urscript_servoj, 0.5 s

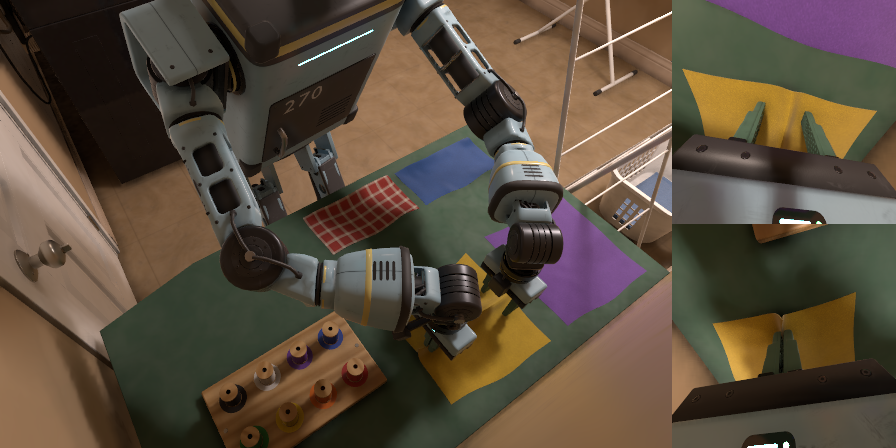R joints 86 17 -74 67 65 -88 -38, 577 -115 834, 1 0 -100, -100 9 -1, 2. L joints 83 6 -66 53 56 -88 -54, 593 70 814, 1 -1 -100, 99 -11 1, 52. Torso joints 454. Base. Camera 693 -447 1645, -45 37 -81, 63 78 0
servoj([1.5011, 0.2952, -1.2852, 1.1735, 1.1307, -1.5418, -0.6572]) # right
rq_move(250) # right
servoj([1.4421, 0.0997, -1.1483, 0.9318, 0.9698, -1.5394, -0.9481]) # left
rq_move(135) # left
set_torso([0.454])
set_base([0.000, 0.000, 0.0000])

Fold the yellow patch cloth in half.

servoj([1.5022, 0.2925, -1.2849, 1.1668, 1.1312, -1.5411, -0.6608]) # right
rq_move(254) # right
servoj([1.4381, 0.0930, -1.1507, 0.9130, 0.9662, -1.5264, -0.9567]) # left
rq_move(147) # left
set_base([0.000, 0.000, -0.0001])
